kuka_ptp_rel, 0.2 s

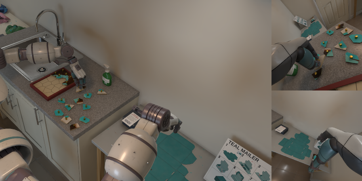R joints 29 105 18 100 101 -73 15, 606 -571 1356, 0 0 -100, 100 0 0, 119, tips 21 -14 152, 30 130 154, 6 130 155. L joints 97 54 -74 87 110 -69 -56, 750 261 995, 1 0 -100, -14 99 -1, 0, tips 21 -43 153, 24 -72 155, 9 -55 86. Torso joints 477. Base. Camera -73 -968 2286, 57 49 -66, 71 -70 10

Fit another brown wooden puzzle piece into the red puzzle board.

L: PTP_REL {A1 -0.58, A2 1.29, A3 0.62, A4 -0.18, A5 4.14, A6 -8.61, A7 -13.72}
L: GRIP(0.2)
